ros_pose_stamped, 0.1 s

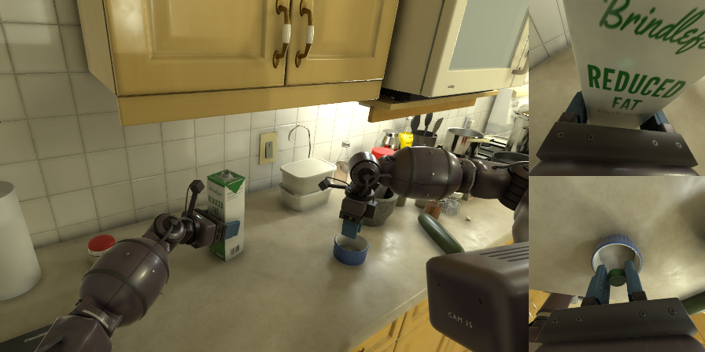R 661 -307 83, 1 0 -100, 41 -91 0, 26. L 836 -23 96, 23 -94 -26, -97 -24 0, 68. Camera 214 293 553, 74 -52 -42, -55 -83 5
right_pose: {position: {x: 0.6606, y: -0.3075, z: 0.0828}, orientation: {x: -0.978, y: -0.208, z: -0.004, w: 0.002}}
right_gripper: {position: 0.0260}
left_pose: {position: {x: 0.8363, y: -0.0227, z: 0.0960}, orientation: {x: 0.625, y: -0.488, z: 0.481, w: 0.375}}
left_gripper: {position: 0.0685}

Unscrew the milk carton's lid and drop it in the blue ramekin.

right_pose: {position: {x: 0.6569, y: -0.3084, z: 0.0496}, orientation: {x: -0.978, y: -0.208, z: -0.004, w: 0.002}}
right_gripper: {position: 0.0181}
left_pose: {position: {x: 0.8355, y: -0.0226, z: 0.0960}, orientation: {x: 0.625, y: -0.488, z: 0.480, w: 0.375}}
left_gripper: {position: 0.0940}
